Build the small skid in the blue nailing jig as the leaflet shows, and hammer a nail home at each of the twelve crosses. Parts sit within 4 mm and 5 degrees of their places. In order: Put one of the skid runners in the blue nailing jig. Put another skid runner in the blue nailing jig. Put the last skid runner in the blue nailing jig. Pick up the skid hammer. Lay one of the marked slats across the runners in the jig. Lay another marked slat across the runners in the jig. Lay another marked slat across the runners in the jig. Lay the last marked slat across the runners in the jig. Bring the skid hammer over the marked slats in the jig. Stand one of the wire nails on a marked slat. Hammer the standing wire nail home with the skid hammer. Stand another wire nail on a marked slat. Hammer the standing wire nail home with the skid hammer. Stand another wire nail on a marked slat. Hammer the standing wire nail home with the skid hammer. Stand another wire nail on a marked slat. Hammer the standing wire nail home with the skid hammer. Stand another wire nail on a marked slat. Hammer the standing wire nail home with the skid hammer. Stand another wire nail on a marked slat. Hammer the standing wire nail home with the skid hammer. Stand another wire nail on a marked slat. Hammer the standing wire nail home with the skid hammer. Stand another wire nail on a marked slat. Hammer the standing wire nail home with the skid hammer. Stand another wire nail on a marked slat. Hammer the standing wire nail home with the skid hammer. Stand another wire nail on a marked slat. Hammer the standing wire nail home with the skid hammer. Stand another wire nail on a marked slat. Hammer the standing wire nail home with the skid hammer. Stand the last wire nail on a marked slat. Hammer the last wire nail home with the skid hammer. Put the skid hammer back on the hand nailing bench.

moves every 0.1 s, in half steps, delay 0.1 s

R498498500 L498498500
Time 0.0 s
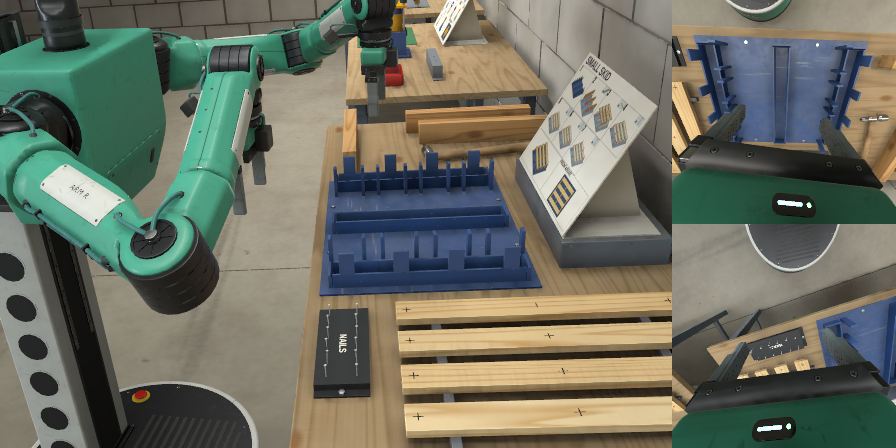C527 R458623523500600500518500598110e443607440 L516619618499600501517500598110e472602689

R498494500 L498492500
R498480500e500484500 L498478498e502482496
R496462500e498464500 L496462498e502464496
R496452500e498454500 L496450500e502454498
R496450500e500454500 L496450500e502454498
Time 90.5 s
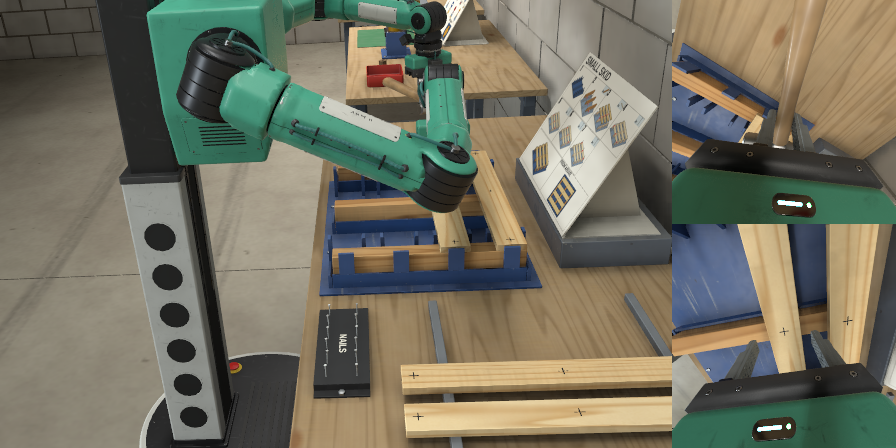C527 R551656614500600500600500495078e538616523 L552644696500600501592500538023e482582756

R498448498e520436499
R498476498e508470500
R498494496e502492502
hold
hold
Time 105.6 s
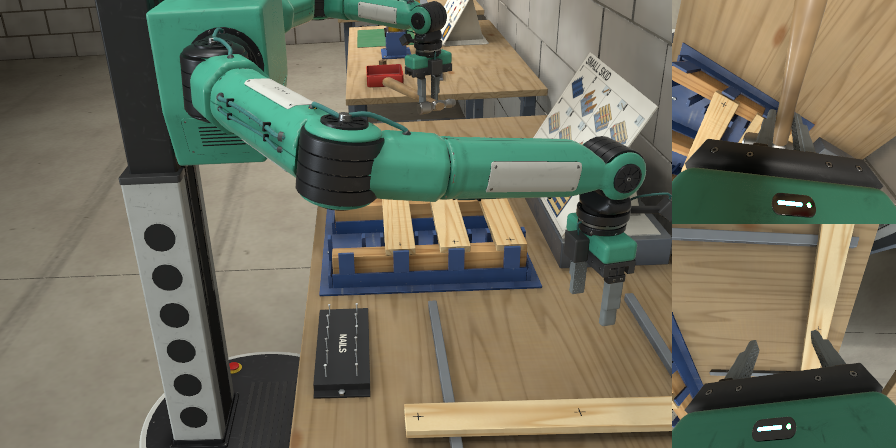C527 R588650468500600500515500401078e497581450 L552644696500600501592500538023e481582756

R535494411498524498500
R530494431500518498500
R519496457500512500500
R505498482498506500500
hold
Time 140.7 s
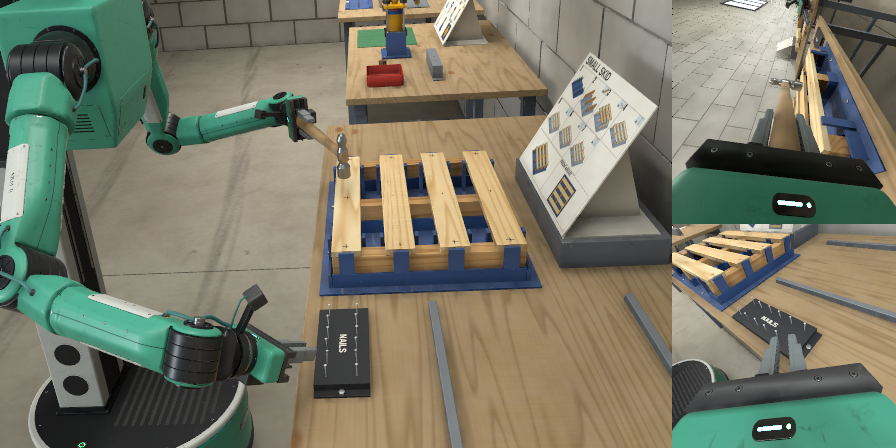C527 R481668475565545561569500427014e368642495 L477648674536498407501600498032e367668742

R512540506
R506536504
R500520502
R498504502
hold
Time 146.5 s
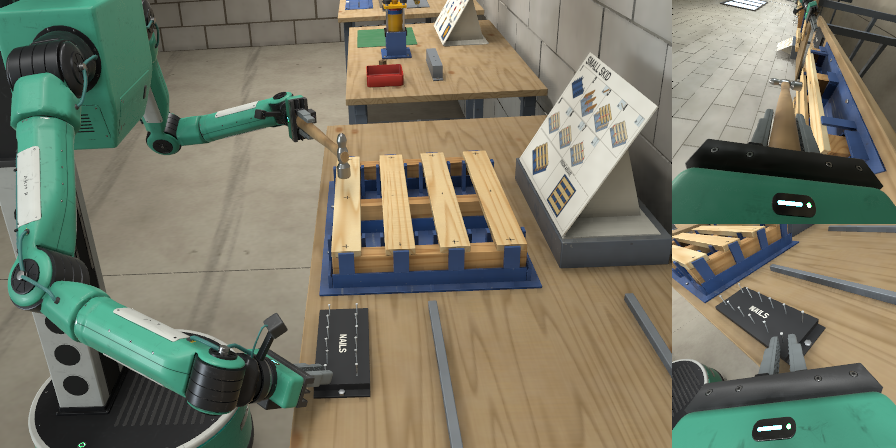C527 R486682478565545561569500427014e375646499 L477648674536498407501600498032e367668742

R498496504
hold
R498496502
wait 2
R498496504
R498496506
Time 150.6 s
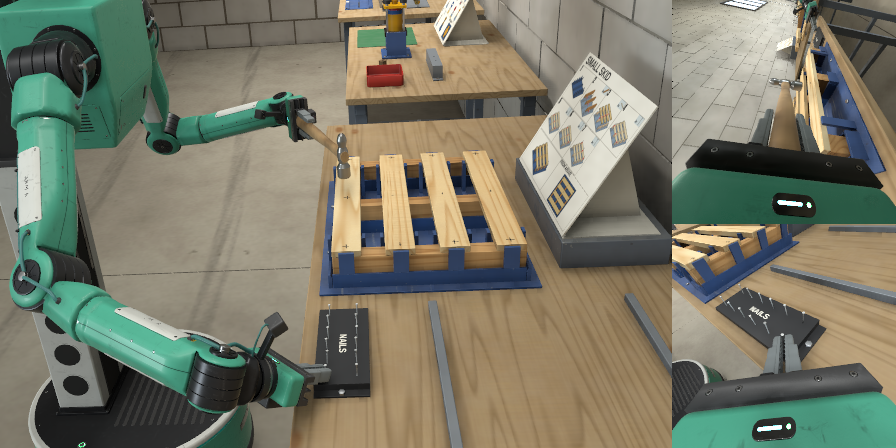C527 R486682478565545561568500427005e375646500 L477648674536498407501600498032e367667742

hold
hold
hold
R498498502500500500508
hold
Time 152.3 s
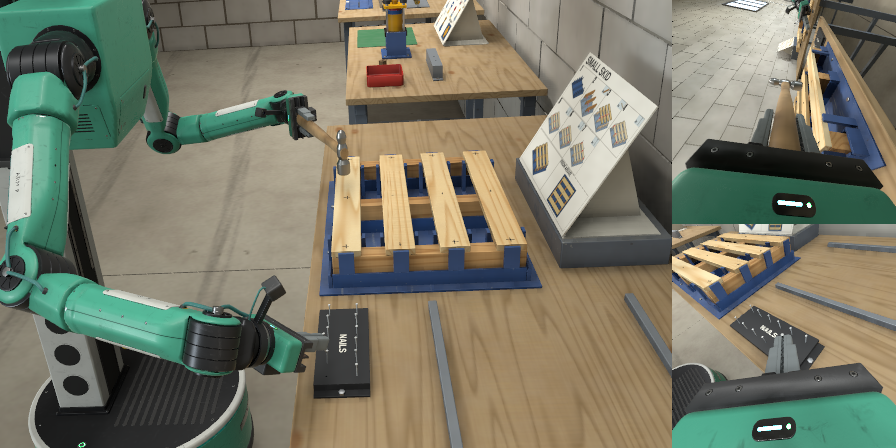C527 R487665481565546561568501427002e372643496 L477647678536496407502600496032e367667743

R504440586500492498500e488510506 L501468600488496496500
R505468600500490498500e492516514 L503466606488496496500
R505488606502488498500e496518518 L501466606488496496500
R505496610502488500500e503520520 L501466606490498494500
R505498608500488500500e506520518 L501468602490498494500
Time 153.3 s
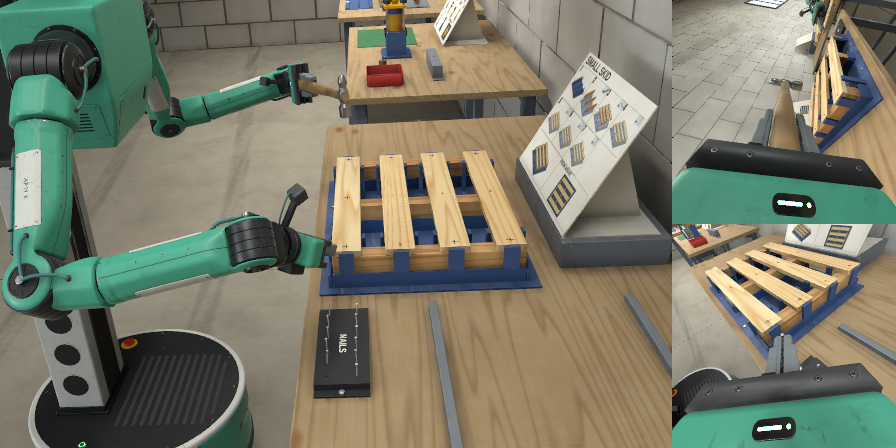C527 R490655535552545572581500441002e370650503 L478635722539486409505599487032e367659756

R503498606500488500500
R505498606500488500500e533522529
R505498608500488500500e537524535
R505498608500488500500e539522535
R505498606502488500500
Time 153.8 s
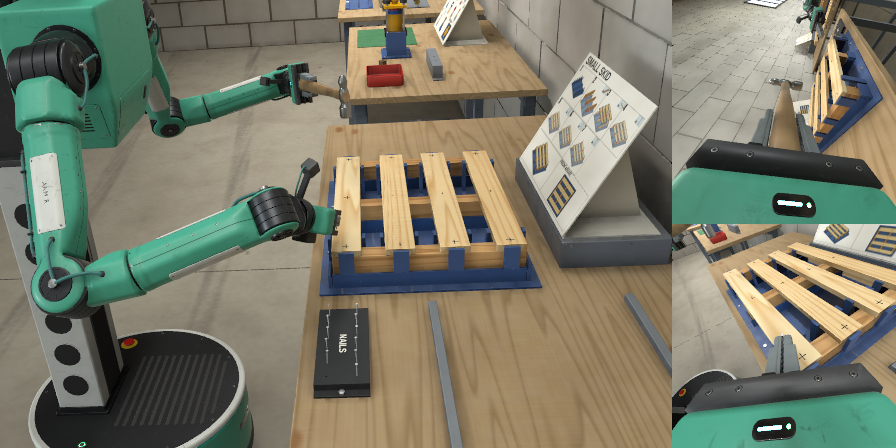C527 R492655564544546577587500451002e378655509 L478635722539486409505599487032e367659756

R505498604502488500500
R503498606500488498500
R503500606500488498500
R503500604500488500500e545518553
R505498604500488500500e548518559
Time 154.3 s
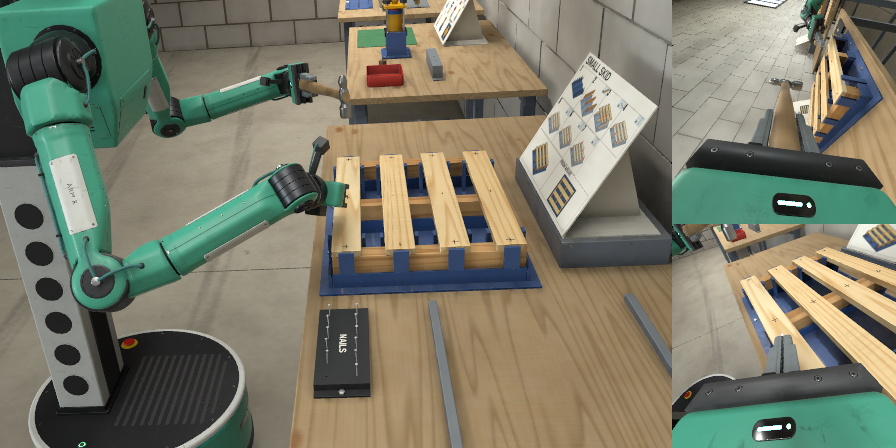C527 R494655594535545582592500461002e389660519 L478635722539486409505599487032e367659756

R505498606500488500500
R505498606500490500500
R505498604500490500500
R503498604500488500500
R503498604502488500500e546506569
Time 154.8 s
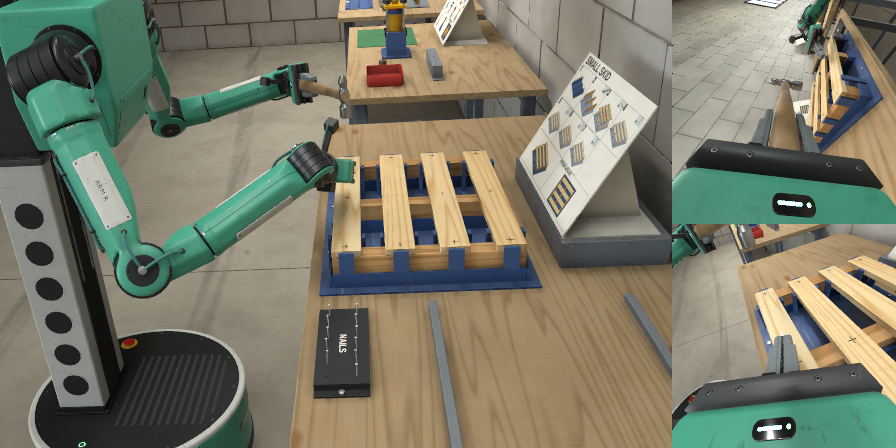C527 R496655623526546585596500471002e402663535 L478635722539486409505599487032e367659756

R505498604502488498500e542504573
R505500606500488498500e544498573
R505498602500490500500e544492571
R505498602500490500500e542490571 L498496498496500496500
R505502600500490498500e540488571 L498508496500500498500
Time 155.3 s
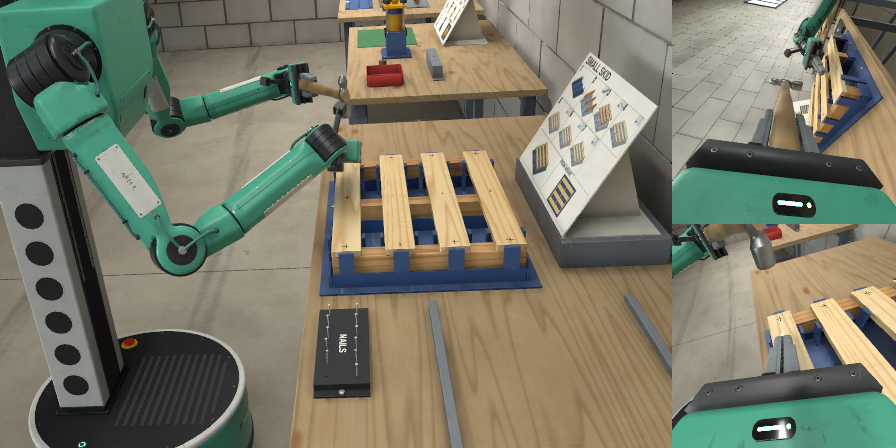C527 R498656652516545588598500482002e414663554 L478635722539486409505599487032e367659756

R503506594500490500500e534488569 L498520494504500502500
R502512574500494500500 L498524494504500502500
R501516552 L498520494504500500500
R501510524 L498508496
R498502504 L498498496496500498500
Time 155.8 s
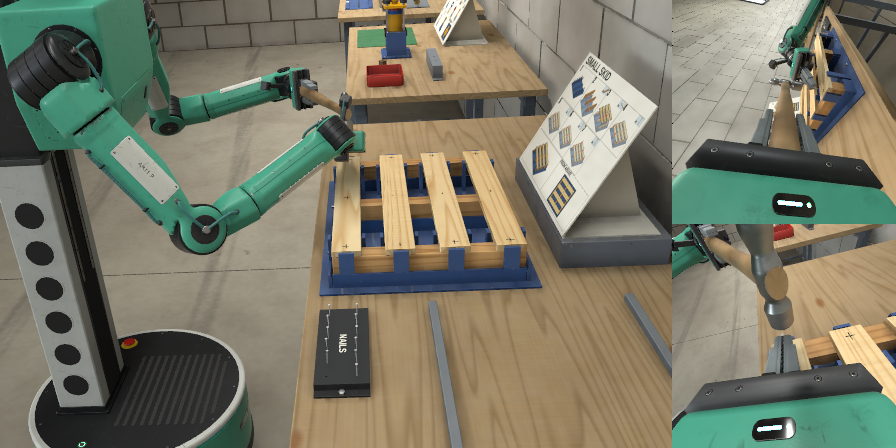C527 R499659673510545588599500488002e421661569 L478641722540495408502600495032e366658757

hold
L498494498
hold
hold
R498498496 L498492498
R498498494 L498490496
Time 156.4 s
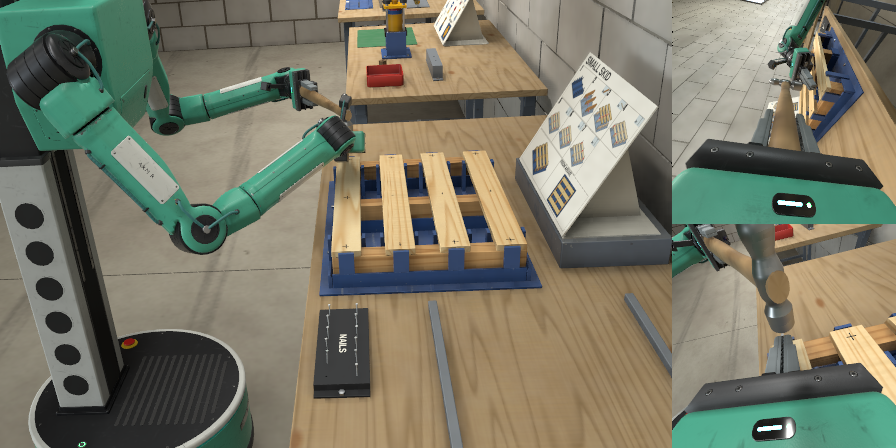C527 R499659673511545588599500488002e421661570 L478641722540495408502600495032e366658757

hold
hold
hold
R498504498496500500500 L496466500486500494500
R500510498494500500500 L494436504478500491500
R500514498494500500500 L492412504470500487500
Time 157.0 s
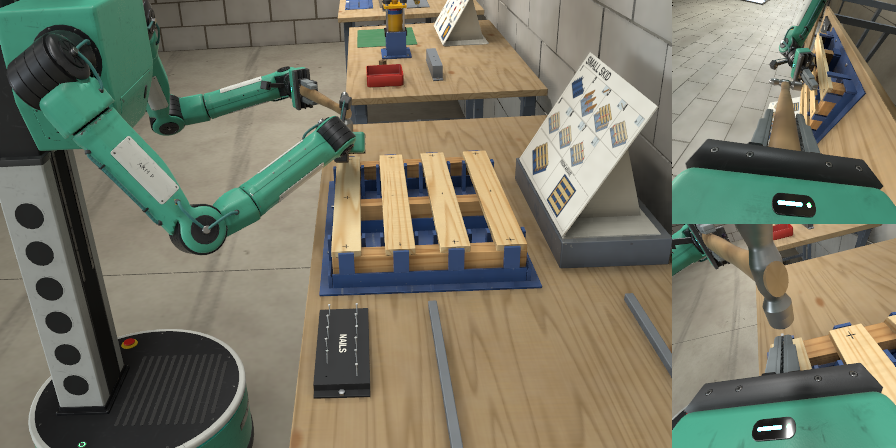C527 R499660672511546588599500488002e421660569 L478639722540492408503600493032e366658757

R498516498 L492406506468500487500
R498516498 L492414506472500487500
R498522498 L494430504478500491500
R498520498 L496460502486500494500
R498520498 Le504496506
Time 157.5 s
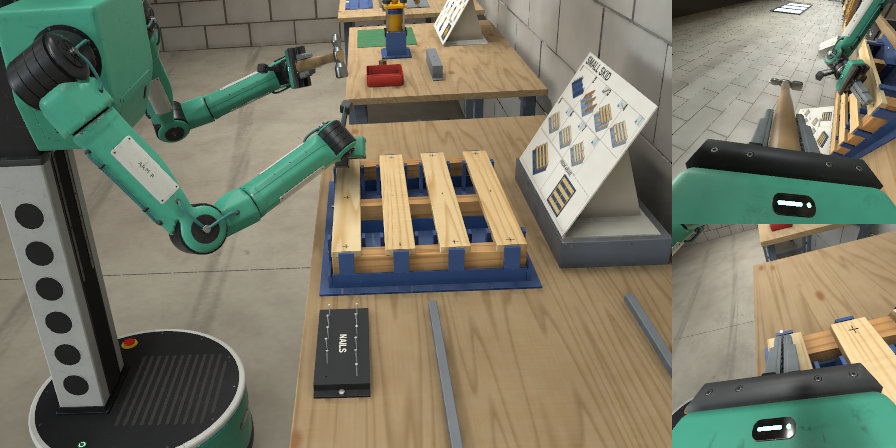C527 R500664672511548587599500488002e421661570 L477618723538469413512595471032e370662752

R498514498 Le502494508
Le504500498
R498506498 Le508504492
R498500498 Le508506492
R498498498 Le508506492
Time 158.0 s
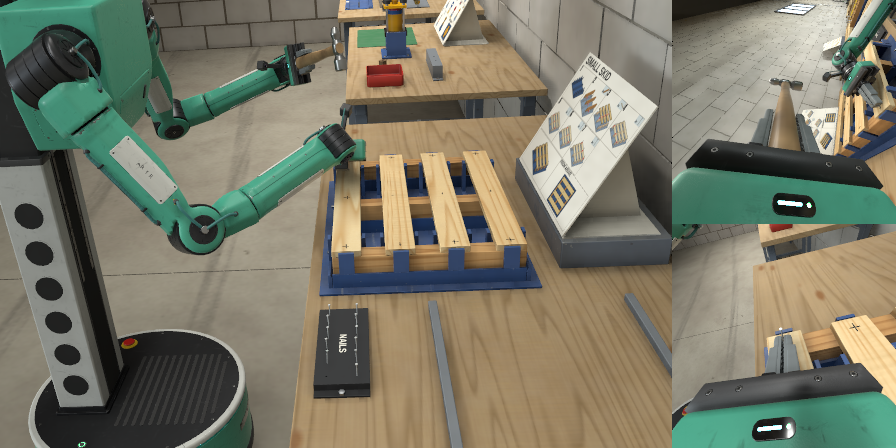C527 R500665672511548587599500488002e421661570 L477616724538468413512595470032e369660754

Le508506492
Le508506492
Le508506492
Le508506492
Le508506490
Le508506490
L496496500e506506492
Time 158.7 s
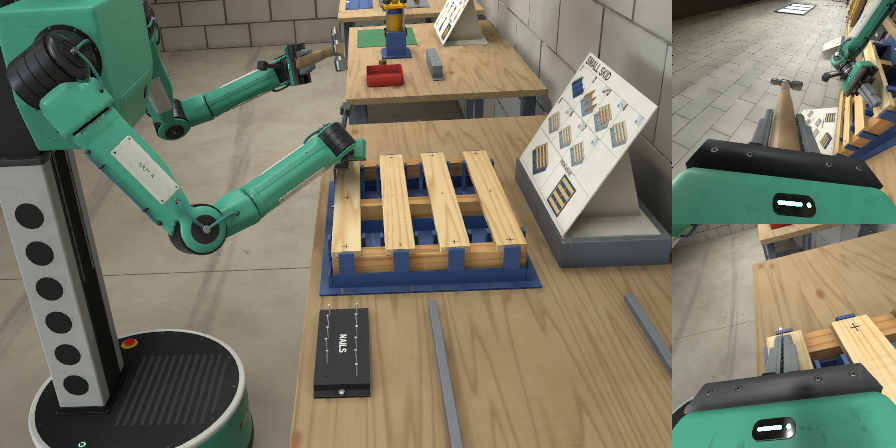C527 R500665672511549587599500488002e421661569 L477616724538468413512595470032e369661754

L496522500502500500500e500500498
L508652482540500517500e481484523
L511740472567498528500e477474535
L500552492514500506500e496498504
L488298516439500474500e533530459
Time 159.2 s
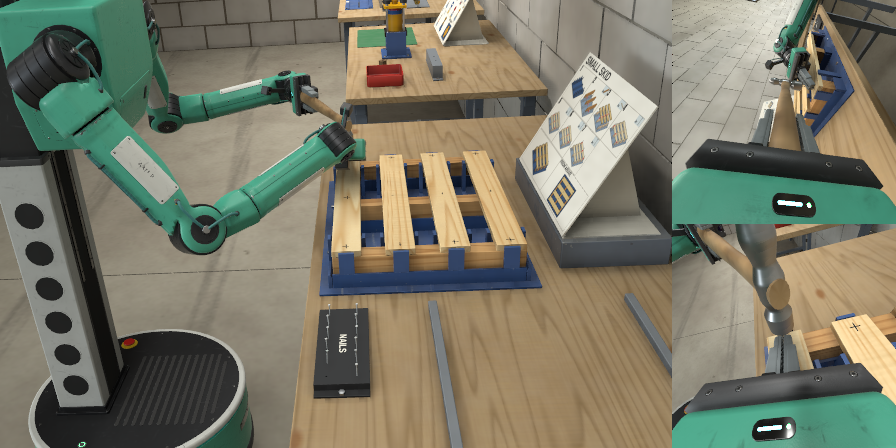C527 R500665672511549587599500488002e421661569 L479647721540500408500600500032e365657759

L486296516439500474500e537528459
L488418508470502487500e521520469
L496488502e510512484
Le508508490
Le506506490
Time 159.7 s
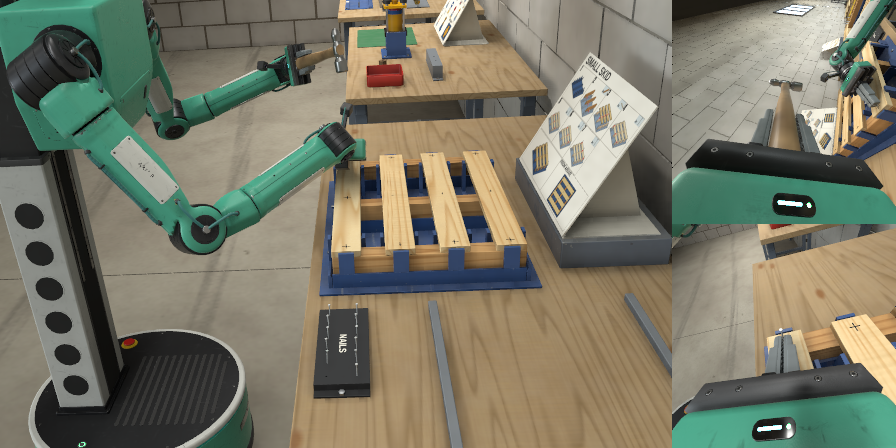C527 R500665672511549587599500488002e421661569 L477617724537468413512595471032e369660754

Le506506490
Le506506490
L496496496e506508490
Le506506490
L498494496e506506490
Le506506490
Le506506492
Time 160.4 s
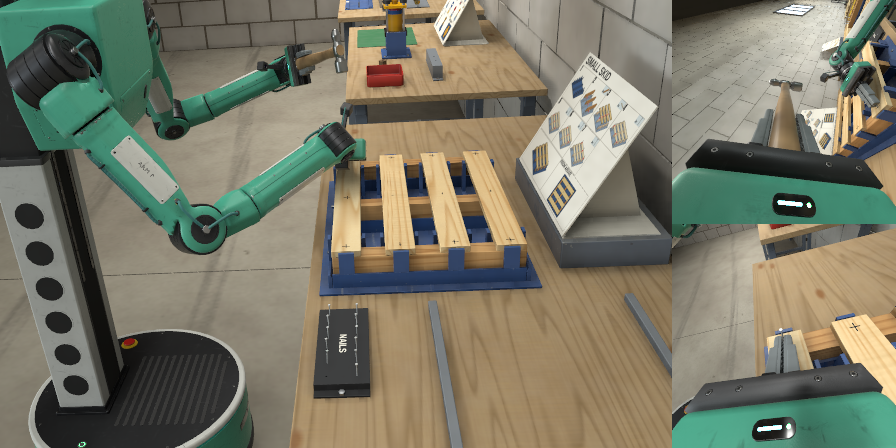C527 R500665672511549587599500488002e421661569 L477617724537468413512595471032e369660754

Le506506492
Le506506490
L496494498e506506490
L494494496e502508490
L498578486518498508500e486496506
L509728472563498526500e471476533
L504670482547500521500e483482524
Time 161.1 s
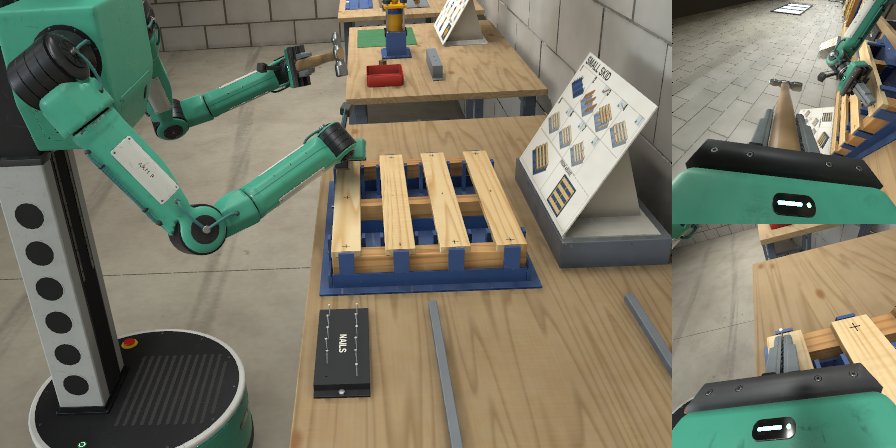C527 R500665672511549587599500488002e421661569 L477623722538475411510597477032e367660755

L492402510468500487500e517518476
L486274518431500470500e537534451
L484356512451502477500e531528459
L492464502e515518474
Le510510486
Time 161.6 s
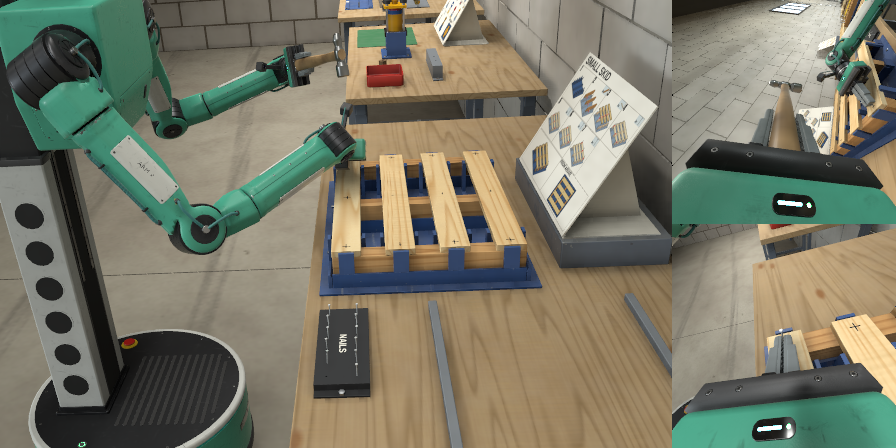C527 R500665672511549587599500488002e421661569 L476617723537469413512595472032e368660754

Le508506490
Le506506492
Le506506492
Le506506490
L494494496496500496500e504508488
L498576486520498507500e484496506
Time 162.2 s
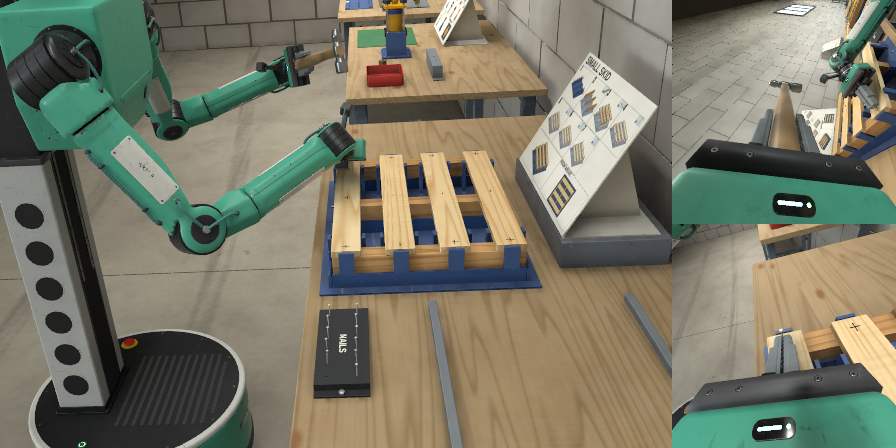C527 R500665672511549587599500488002e421661569 L476617723537468413512595470032e368661754

L507726472563498526500e469476535
L504668484545500521500e481482525
L492404510468500487500e517518474
L486274518433500470500e537532453
L484356510453502477500e529528459
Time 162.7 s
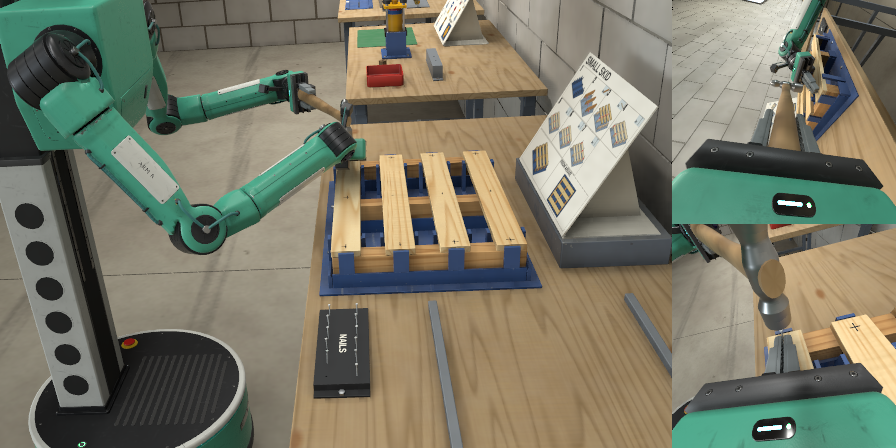C527 R500665672511549587599500488002e421661569 L477635721540488409504599489033e365658757

L494464502e515518476
L498496502492500496500e508510486
L498496500e506508490
Le506506490
Le506506490
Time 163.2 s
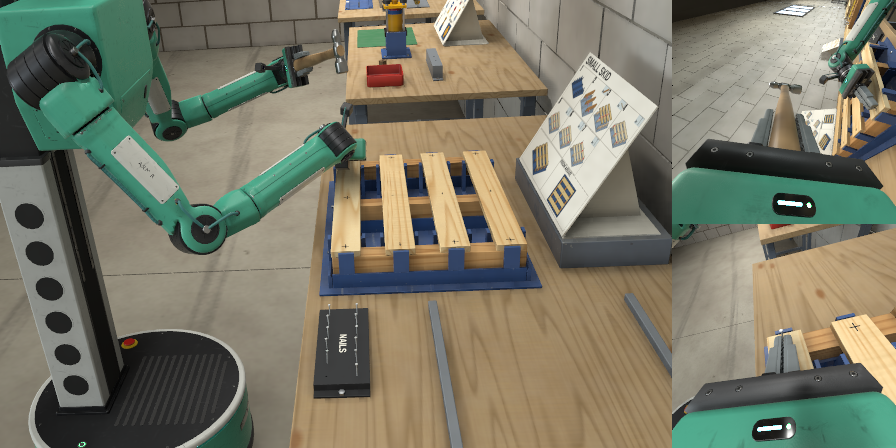C527 R500665672511549587599500488002e421661569 L475618723537468413512595470032e367661753

Le506506490
L496494496e504508490
L492494494e502508490
L498578486520498507500e484496506
L509726474563498528500e471474535
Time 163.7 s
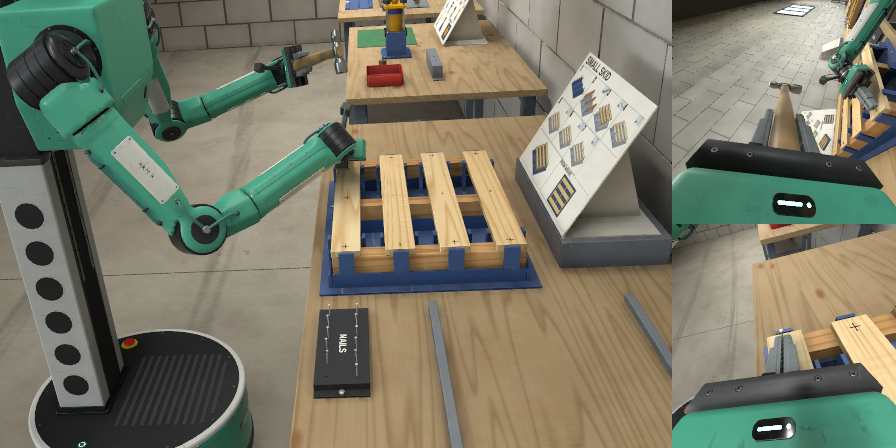C527 R500665672511549587599500488002e421661569 L475619722537470412512595472032e367661753

L504668484545500521500e481480525
L490402508468500485500e515518474
L486274516433500468500e537536449
L484354512453502475500e531530459
L492466504e515518476
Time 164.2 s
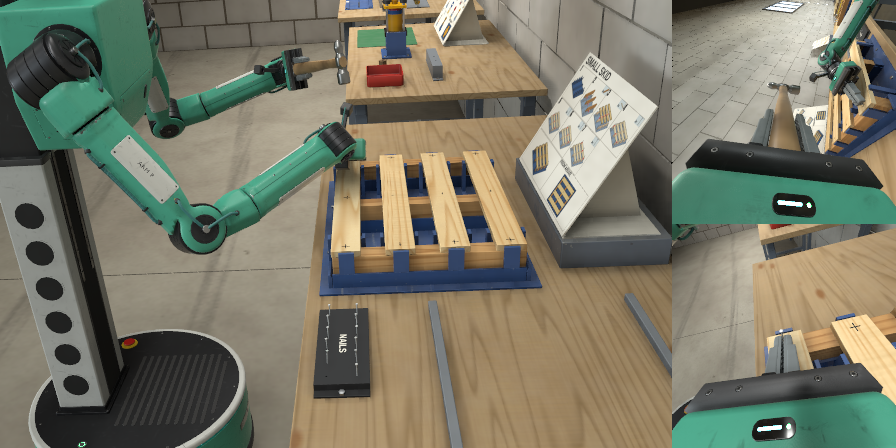C527 R500665672511549587599500488002e421660569 L475618722538471412512596474032e366660755

Le508510486
Le506506490
L498494496e506506490
Le506506490
L498494498e506506490
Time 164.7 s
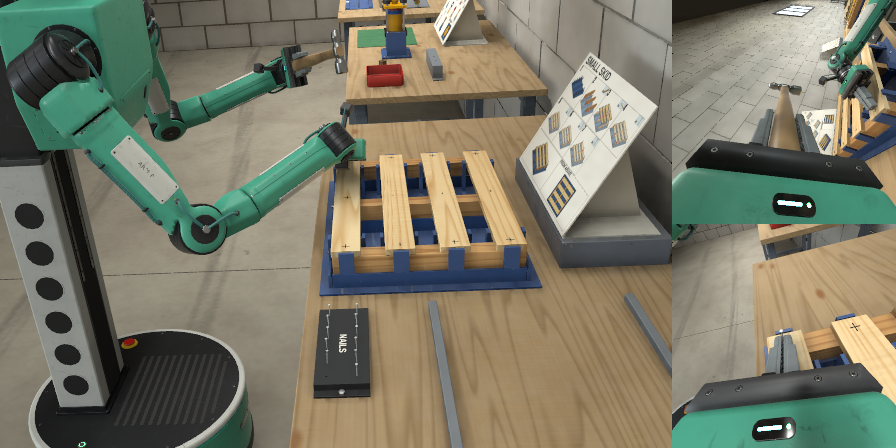C527 R500665672511549587599500488002e421661569 L474618722537468413513595471032e367661753

R498498498500500500515 Le506508490
R498498498500500500512 L498498496e506506492
L498500492498500498500e504506492
L496500492e502504494
R498496494 L496500492498500498500e502504494
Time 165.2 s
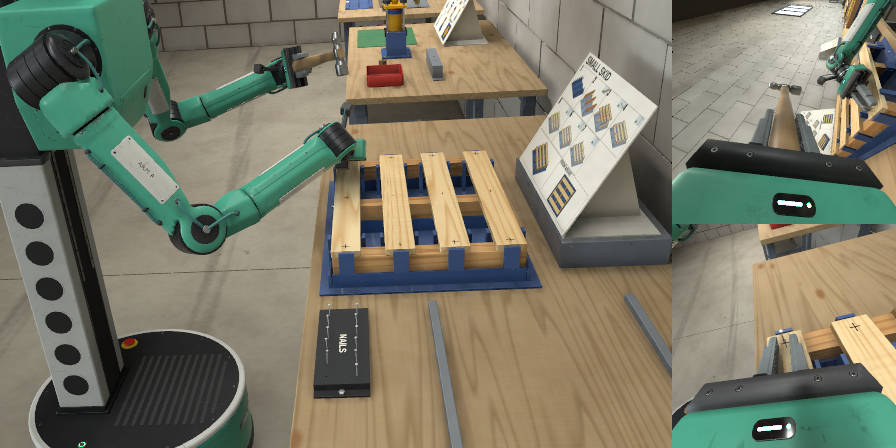C527 R500665672511549587599500488017e421661569 L475618722537470412512595472032e366661753

R495486474 L496500492498500498500e504506492
R493476448 L498500492498500500500e504506492
R492472420500502500500e485506450 L496500492498500500500e504504492
R491476402500504500500 L496500492498500498500e504504492
R493484392502508500500 L496500492498500498500e504504494
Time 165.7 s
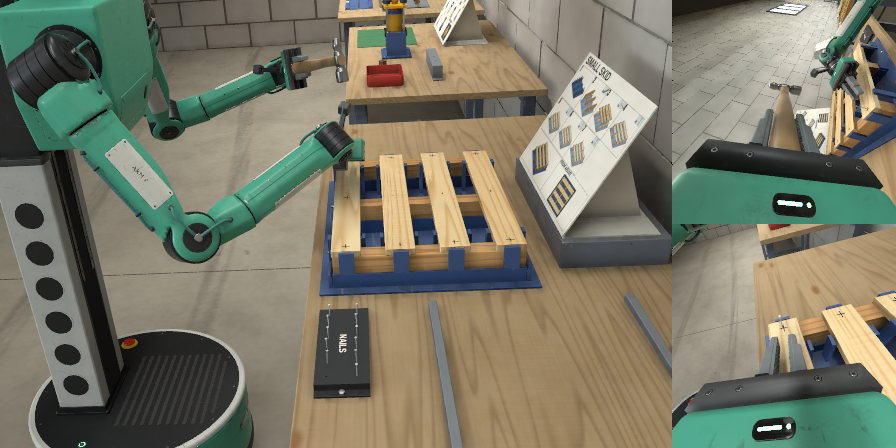C527 R499661659512549586599500486014e419661562 L474620720538473411511596475032e365661754

R495494390502510500500 L500524492504498502500e498500500
R495498390502512500500 L510652492541498519500e483480526
R495498392500512500500 L512742494565500530500e483468540
R497500392500512500500 L498554500512500508500e498496506
R497498390500510500500 L486330502451500475500e519530461
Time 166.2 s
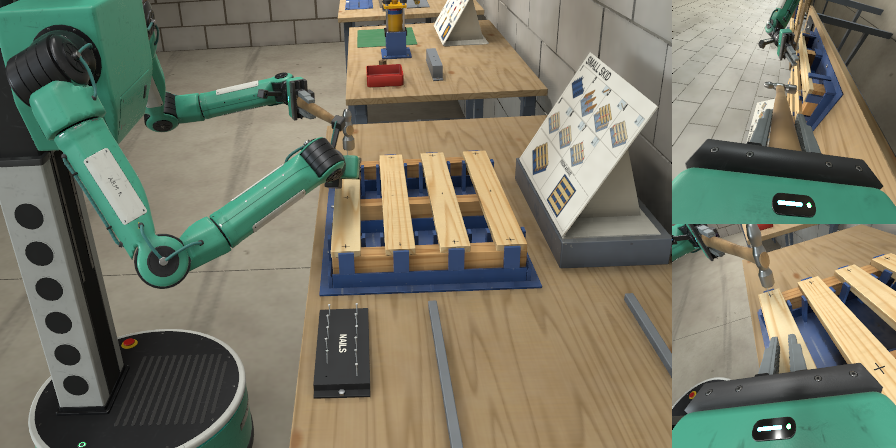C527 R498659630521548585597500476014e409663543 L476651719539503408498600503035e362656760

R497498386502510500500 L496456496494500496500e506502498
R495498388502512498500 L504660496547500521500e495476530
R497500394500512500500 L498550502510500506500e498496504
R497498392500512500500 L488334504451500475500e519528463
R497500388500512500500 L496462496492500496500e506504496
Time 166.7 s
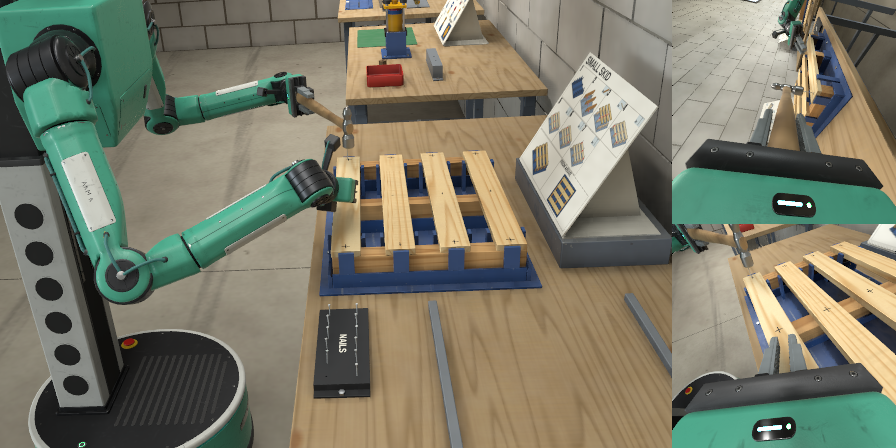C527 R497659600530548582594500466014e397661526 L475640719540492409503600492034e362657758

R495500386500512500500 L504662496547500521500e495476530
R497500392500510500500 L498552500510500506500e498496504
R497498402502510500500 L488312504445502473500e523532459
R496500436 L486312500453502477500e525528463
R497498476500502498500 L488414500e515516478
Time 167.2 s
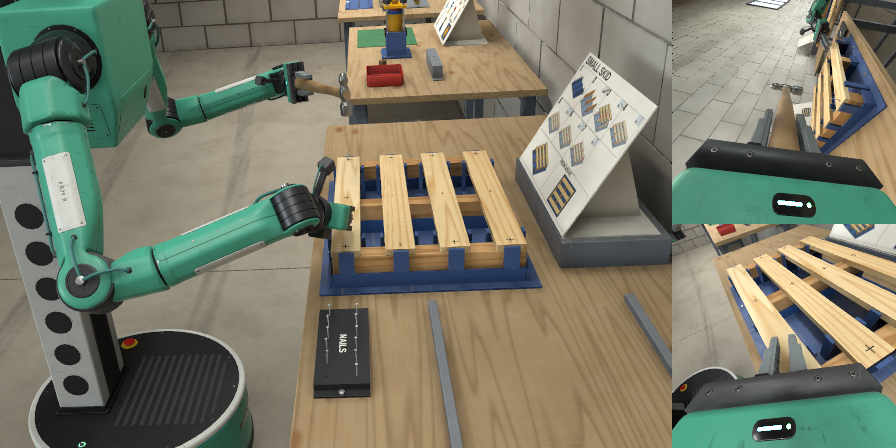C527 R497660571539547579590500456014e386657514 L475626719538479410509598481032e364659756

Le504508488
R498498504
R498498494
R497498452500506500500 L494500496494498496500
R496498410500510500500 L494528494500498498500
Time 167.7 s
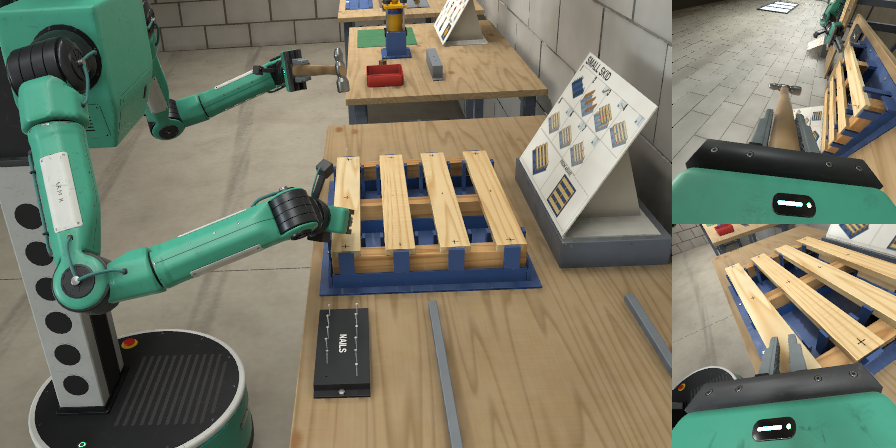C527 R497660569539547579590499456014e385656513 L474622719538478410509598480032e365660754

R495498390500512500500e473482471 L504656496538500517500e481486521
R495498390500512500500e477484475 L512744502565500530500e483468544
R497500392500512500500e481484477 L502554502512500506500e496494508
R497500390500512500500 L490342498453500477500e513528462
R497504388502512500500 L496466496498500500500e500498504
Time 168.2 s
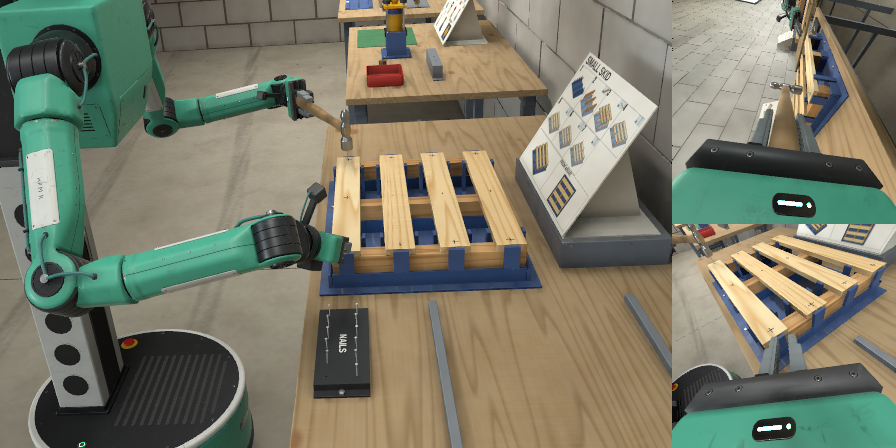C527 R496660540548547574584500446014e378651505 L475643719540493408503600494034e362659756

R495506388500512500500 L502662502549500523500e491474534
R499510394500512500500 L498552504512500508500e494496506
R501512394500512500500 L490346500455500479500e511526466
R501520390500512500500 L496472498496500498500
R499522390500512500500 L502664504547500521500e493474532
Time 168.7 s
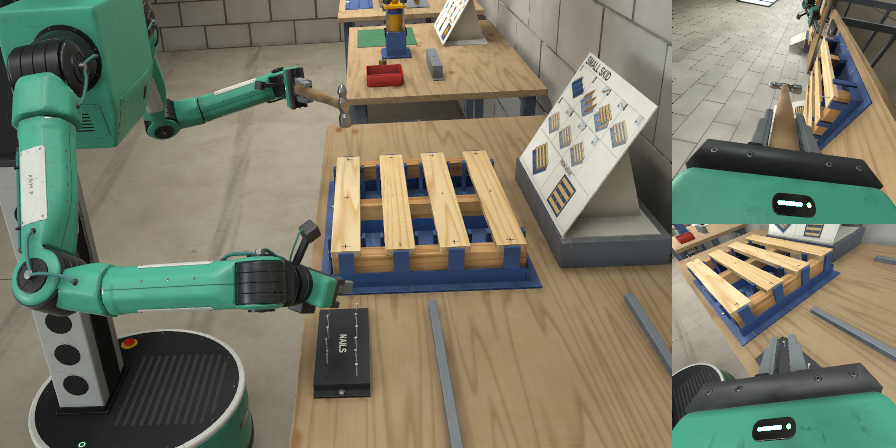C527 R496663510556546569578500437014e376647500 L475635718540488409506599490033e363660755

R499524396500512500500 L498554504510500506500
R501524396498512500500 L490348500455500479500
R499532398498512500500 L496474498498500500500
R497536406500510500500 L502664506549500523500e493474536
R498542442500508500500 L498550506510500506500e496494510
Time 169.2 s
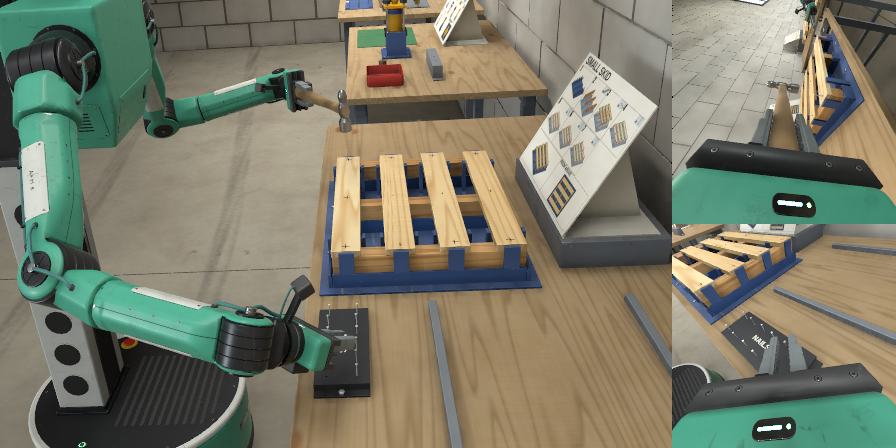C527 R496671481563545563571500429014e381642497 L475648718540502408499600502033e363659755

R501542476 L490322498447500475500e515528464
R500532492 L488312494453500477500e519522467
L488412498480502489500
hold
L498498504
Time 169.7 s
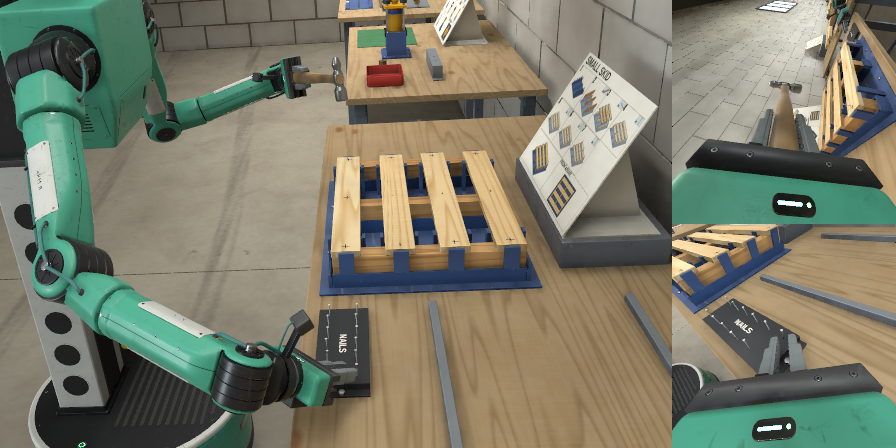C527 R496678475565545562569500427014e387641497 L474627717538479410510598481032e364661752

hold
hold
R498500502
hold
hold
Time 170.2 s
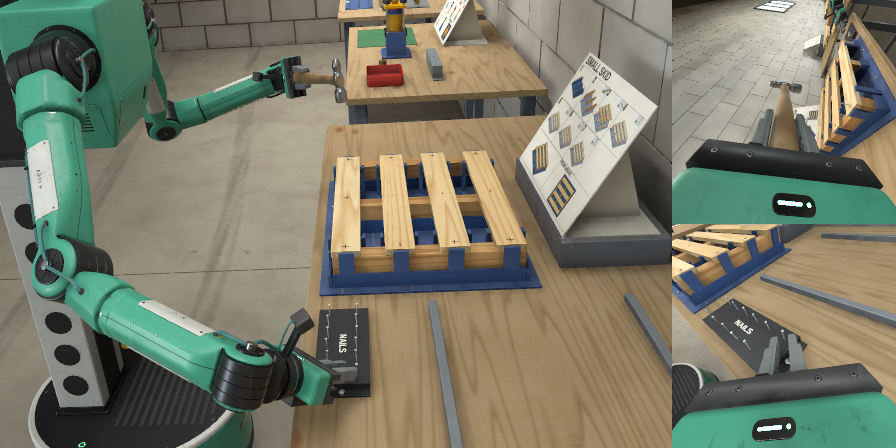C527 R496678475565545561569500427014e386641497 L474627718538480410509598482032e364661753

hold
L504492506496500500500
L510514510504500504500
L514646512541498521500
L512742512565498532500e487468542
L498556504512500508500e496494508
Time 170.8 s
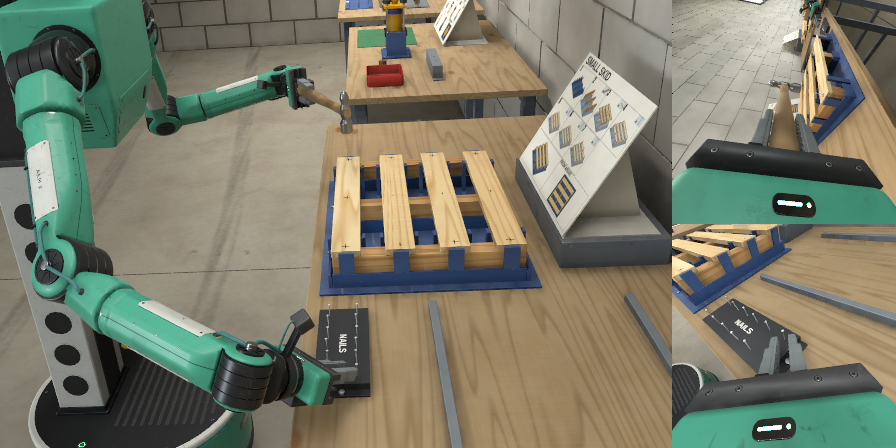C527 R496679475565545561569500427014e386641497 L476648719540504408497600503032e364658757

L490346496457500481500e511522472
L498466496502500500500e502492512
L502660506553500523500e495470540
L496550506514500508500e496492510
L490344500457502481500e511520474
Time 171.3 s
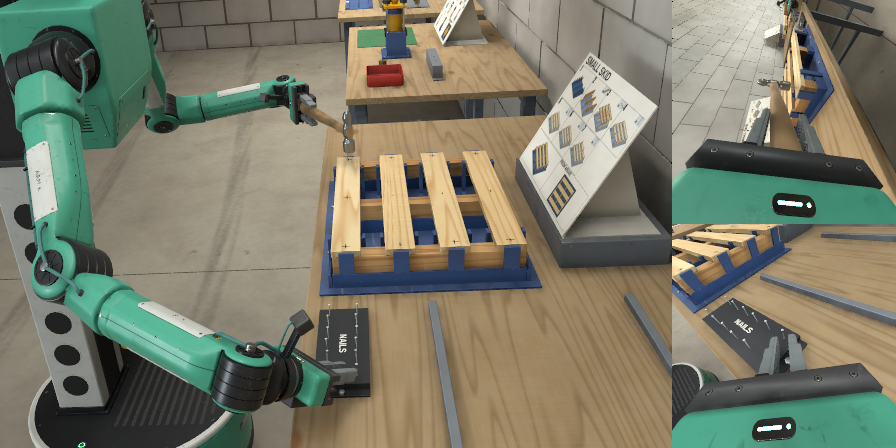C527 R496678475565545561569500427014e386641497 L477656720540509409496600508043e363657759

L496468498500500500500e502494508
L502660506551500521500e493472536
L496550504512500508500e496494508
L490344500457500481500e509522472
L496468498498500498500e502496504
